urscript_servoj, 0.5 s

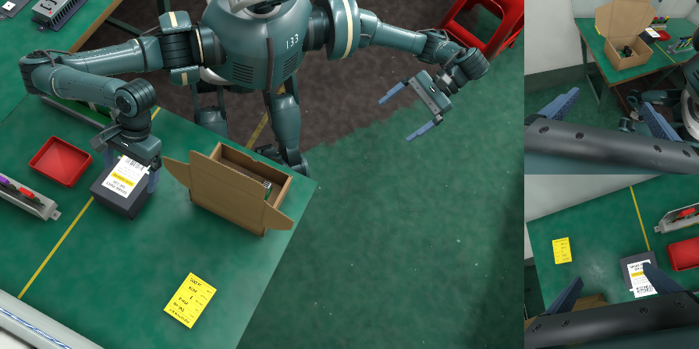R joints 137 75 -103 120 -87 110 85, 373 -380 236, 29 -26 -92, -70 -71 -2, 106. L joints 19 68 17 117 -56 92 -35, 354 279 215, 19 -77 -61, -97 -24 1, 110. Torso joints 265. Base. Camera 857 -273 1173, -40 17 -90, 25 96 7
servoj([2.3916, 1.3088, -1.7959, 2.0998, -1.5106, 1.9275, 1.4849]) # right
rq_move(10) # right
servoj([0.3363, 1.1890, 0.2946, 2.0385, -0.9832, 1.5998, -0.6056]) # left
rq_move(0) # left
set_torso([0.265])
set_base([0.000, 0.000, 0.0000])

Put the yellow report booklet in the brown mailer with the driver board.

servoj([2.2157, 1.2002, -1.9438, 1.7505, -1.6839, 1.6411, 1.2589]) # right
servoj([0.3441, 1.1939, 0.2895, 2.0358, -0.9787, 1.5996, -0.6042]) # left
set_torso([0.263])
set_base([0.000, 0.000, -0.0001])
